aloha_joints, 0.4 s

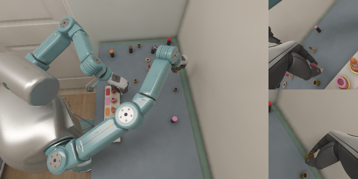R joints 124 10 -94 39 -102 74 -139, 765 -158 143, 0 0 -100, 98 -18 0, 5, tips 17 33 124, 16 62 125, 7 45 62. L joints 126 11 -84 108 78 -75 62, 463 -90 115, 1 0 -100, -76 65 -1, 1, tips 15 -34 124, 17 -58 125, 7 -44 64. Torso joints 147. Base. Camera 357 -404 799, 22 38 -90, 83 -55 -3
[2.191, 0.184, -1.461, 1.881, 1.360, -1.300, 1.082, 0.01, 0.015, -0.034, 0.124, 0.017, -0.058, 0.125, 0.007, -0.044, 0.064, 2.164, 0.179, -1.634, 0.689, -1.783, 1.294, -2.429, 0.05, 0.017, 0.033, 0.124, 0.016, 0.062, 0.125, 0.007, 0.045, 0.062, 0.147, 0.000, 0.000, 0.000]

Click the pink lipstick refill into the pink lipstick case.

[2.219, 0.201, -1.462, 2.075, 1.351, -1.332, 1.266, 0.00, 0.018, -0.050, 0.119, 0.019, -0.043, 0.119, 0.007, -0.044, 0.062, 2.166, 0.179, -1.634, 0.689, -1.783, 1.296, -2.429, 0.00, 0.017, 0.050, 0.119, 0.018, 0.046, 0.120, 0.007, 0.045, 0.062, 0.146, 0.000, 0.000, 0.000]
